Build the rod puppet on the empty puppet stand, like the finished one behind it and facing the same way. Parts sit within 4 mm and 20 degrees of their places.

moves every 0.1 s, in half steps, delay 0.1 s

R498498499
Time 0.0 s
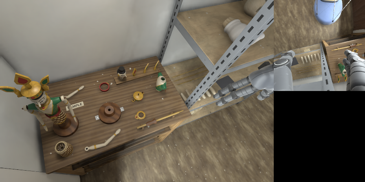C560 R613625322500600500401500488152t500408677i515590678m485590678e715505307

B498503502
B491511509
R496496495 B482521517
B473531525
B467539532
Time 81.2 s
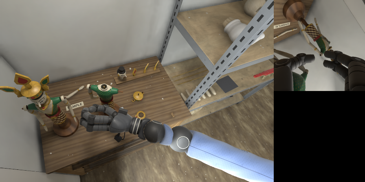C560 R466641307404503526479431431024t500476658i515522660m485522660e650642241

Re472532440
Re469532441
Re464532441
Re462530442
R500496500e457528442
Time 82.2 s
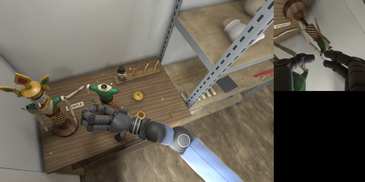C560 R466640307404503526479431431024t500476658i515522660m485522660e628656209

R499498497e447514452
R499498497e466508471
hold
hold
hold
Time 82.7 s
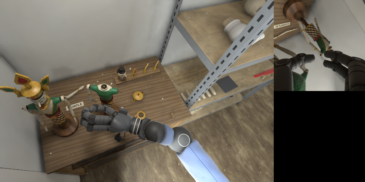C560 R466640307404503526479431431024t500476658i515522660m485522660e620658202

hold
hold
hold
hold
R499486497t500498500i500503500m500503500
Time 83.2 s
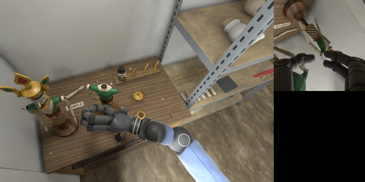C560 R466641307404503526479431431024t500476658i515522660m485522660e620658203

R498470499
R500442500t500498500m500502500
R499418502501500498500
R499396506506500490500e495494557
R499384511511498481500e496486592
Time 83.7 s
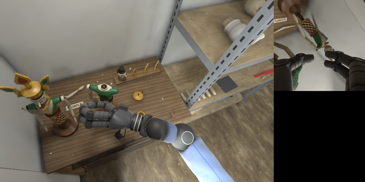C560 R466627307404505527478432430028t500474658i515525660m485525660e619658209

R499386522512498475500e494476625
R500398532514496471500e480468642
R497416542515494469500e477456652
R494438552515494469500e485442661
R490472563513494468500e491434655
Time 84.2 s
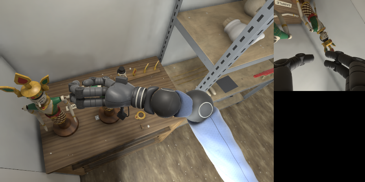C560 R466602316407524526465448422029t500474658i515525660m485525660e615648245

R483506571514492467500e488430640
R475538573516488459500e478426630
R466564568519484453500e466422621
R460582560520480447500e452420613
R455592551520476445500e436418606
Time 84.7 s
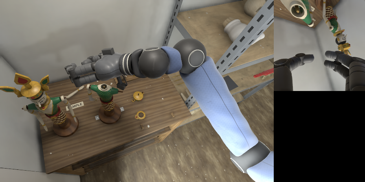C560 R460611335418552523460475412029t500474658i515525660m485525660e608630278

R453598543516474443500e421416596
R451600534513472443500e405416584
R446598527512468445500e389416571
R444600522510468446500
R441598515508468449500
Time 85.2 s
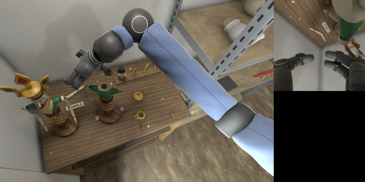C560 R447640346447584514480504402029t500474658i515525660m485525660e582609298

R441594511505468455500
R446588506502472460500e363432508
R448582503500474463500e363442487
R449578497500476468500
R454568492500482475500
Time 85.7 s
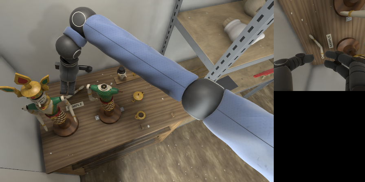C560 R434665349479598505511508401029t500474658i515525660m485525660e547591299

R460558494499486481500
R463552493499486486500
R464548494499488486500e392446455
R470542492500492488500e398452452
R472538489500494491500e408452451
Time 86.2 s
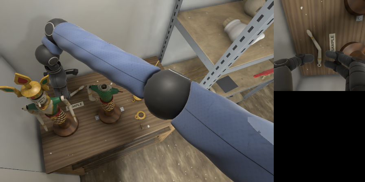C560 R425681349496600501525502403029t500474658i515525660m485525660e520577290

R473534494501494494500e409444449
R484534488500494496500
R493528487
R499518493503500499500e492508489
Re505516496
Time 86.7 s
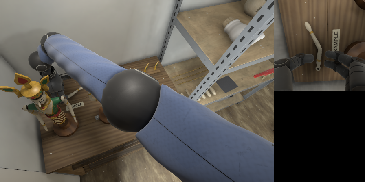C560 R420690348501600500530500404029t500474658i515525660m485525660e506569282

hold
hold
hold
hold
hold
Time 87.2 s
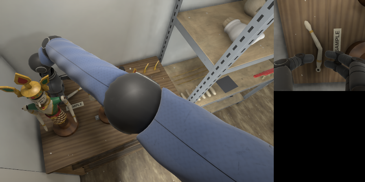C560 R420690348501600501529501404029t500474658i515525660m485525660e507570282

hold
hold
R507494492
R508494491
hold
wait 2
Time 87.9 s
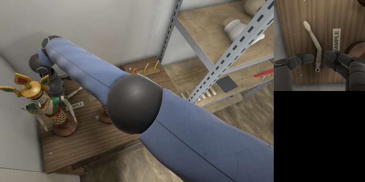C560 R420690347501600501529501404029t500474658i515525660m485525660e508572283

R506500494e504508500
R507510492499500502500e510520499
R508522493e511524497
R507528495e507524492
R505522496e503520490
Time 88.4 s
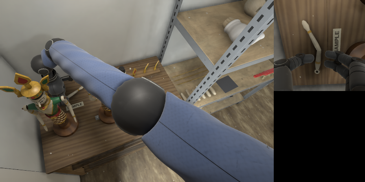C560 R421694347500600500529500404029t500474658i515525660m485525660e511577282

R503512495e502514492
R501504494e498506495
hold
hold
hold
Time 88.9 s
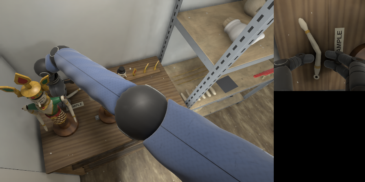C560 R421698347500600500529500404029t500474658i515525660m485525660e512580282

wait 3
R502494497
hold
hold
R503496495
hold
hold
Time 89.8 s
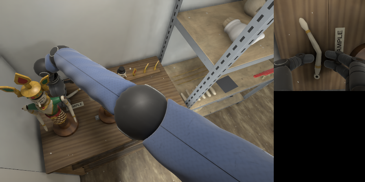C560 R421698347500600500529500404029t500474658i515525660m485525660e512579282

R503496495
R503498495
hold
Rt500506500i500495500m500495500
R505496496
R505496496t500505500m500495500
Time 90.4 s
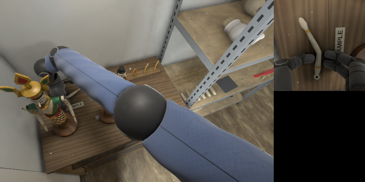C560 R421698347500600500529500404021t500478658i515522660m485521660e512579281

Rt500503500i500495500m500495500
Rt500502500m500495500
Rt500502500i500495500m500495500
Rt500503500i500495500m500495500
Rt500504500i500495500m500495500
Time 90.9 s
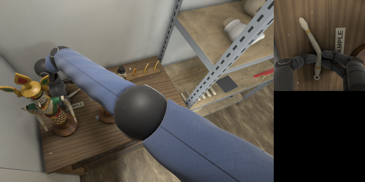C560 R421698347500600500529500404011t500481659i515516660m485515660e512579281

R503496495t500499500i500500501m500499500
Rt500501499i500499499m500499499
R503498495t500503498i500498498m500497498
Rt500504498i500497498m500497498
Rt500504498i500496498m500496498
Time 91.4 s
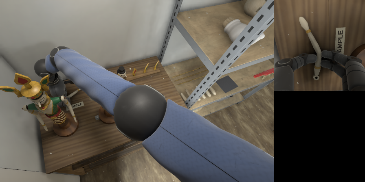C560 R421698347500600500529500404010t500482658i515515660m485514660e512579281

hold
hold
R503496495
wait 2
R503498495
hold
R503496495
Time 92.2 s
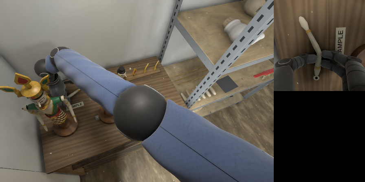C560 R421698347500600500529500404009t500482658i515514660m485514660e511579281

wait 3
R503492495e503502499
R503486495e509512500
R505476496e515518502
R506466497e515514506
R507446499
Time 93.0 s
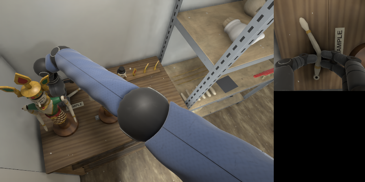C560 R421696347500600500529500404008t500482658i515513659m485513660e516584282

R510430503501500503500
R516418512502502508500
R524416518504504514500
R536414529505506519500
R548418536505508524500e576556511
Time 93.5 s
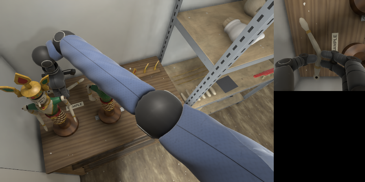C560 R425677351492600504527506404008t500482658i515513659m485513660e530595286

R561422546507508529500e594562512
R570426551509508533500e610564513
R581434552512510536500
R591442551510510540500
R601450545510510544500e645584471
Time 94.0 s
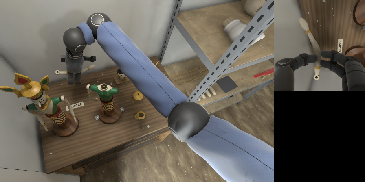C560 R443658364465592515515521404008t500482658i515513659m485513660e561615286

R606456539510510547500e646588453
R610468525510510547500e642588435
R610476513510508547500e632584420
R609484494509508549500e648572416
R607490477509508549500e678554421
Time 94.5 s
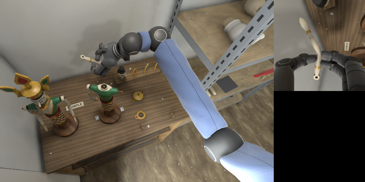C560 R470648372433569526496532405008t500482658i515513659m485513660e598636270

R598496456509506546500e690536419
R589500440509504546500e681524411
R579504425507504545500e675512405
R569506410507504545500e671496408
R559508400508504543500e662480416
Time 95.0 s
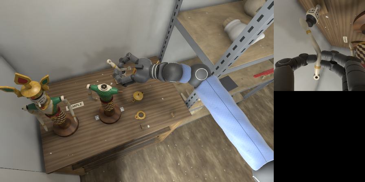C560 R494647358414537534478532408008t500482658i515513659m485513660e645641248

R549510392507502541500e644468427
R540510392506500538500e602482420
R529510395505500532500e557504403
R517510404503500527500e526518405
R504506427503500520500e509516427
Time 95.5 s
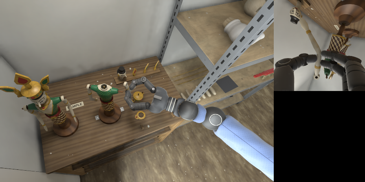C560 R505649331407508536467527410008t500482658i515513659m485513660e669638225

R494504453504500514500e498512455
R487502481
R488500498
R491498500
hold
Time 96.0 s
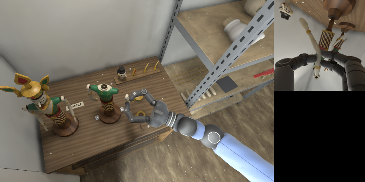C560 R503650324407500536465526410008t500482658i515513659m485513660e667640220

hold
hold
hold
R498498499
hold
hold
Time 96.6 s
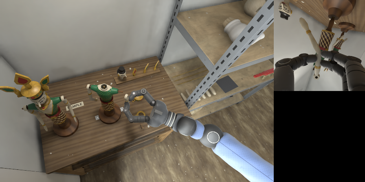C560 R503650324407500536465526410008t500482658i515513659m485513660e667640220

R496500500
hold
hold
hold
R499498502500496500500
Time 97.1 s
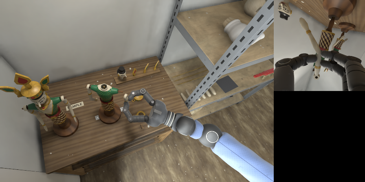C560 R503650324407500536465526410008t500482658i515513659m485513660e666641220

R498498503498492499500
R497498505499492497500
R498500503499492497500
R499498502501494498500
R499498502
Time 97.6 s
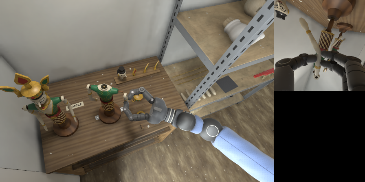C560 R502651325405501530471526408008t500482658i515513659m485513660e667638226

R498498499500498500500
hold
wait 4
R500496496
hold
hold
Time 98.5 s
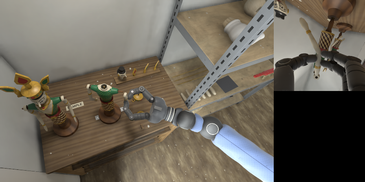C560 R502651325404501529472526407008t500482658i515513659m485513660e667638227

hold
R497498501500496500500
R497496505500490500500t500504499m500496498
R495496509500486500500
R497496510500484500500
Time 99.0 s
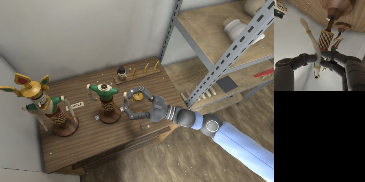C560 R502650327403501524478525406008t500483659i515513659m485513659e667636232

R498498508499484497500
R498496508499488497500
R496496503500492500500
R498496499500496500500
hold
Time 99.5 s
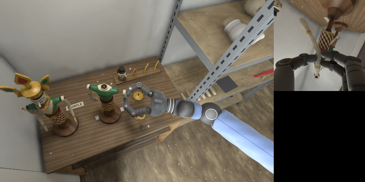C560 R501650328401502514486525404008t500483659i515513659m485513659e667633240

hold
hold
R498500499501502503500
R496500500500504504500
R491498500501504503500
R487496499
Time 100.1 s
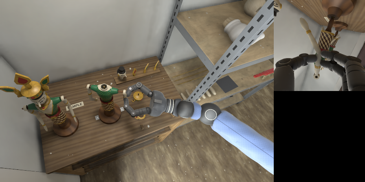C560 R501651328401500516485525404008t500483659i515513659m485513659e666635239

R485498498
R485498498
R485496498
R489496499
R494498499
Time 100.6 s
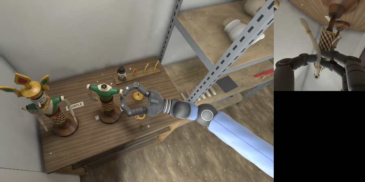C560 R497651329401500516484525405008t500483659i515513659m485513659e663636239

R497498498
hold
hold
hold
Rt500502499i500499500m500498500
Rt500499500i500499500m500499500
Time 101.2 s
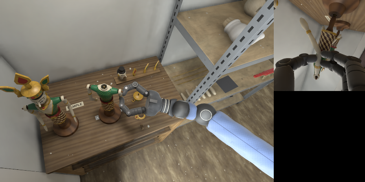C560 R497651329401500516484525405008t500483659i515513659m485513660e663636239

Rt500498500i500502500m500502500
Rt500497500i500503500m500503500
Rt500496500i500505500m500505500
Rt500490500i500512500m500512500
Rm500511500
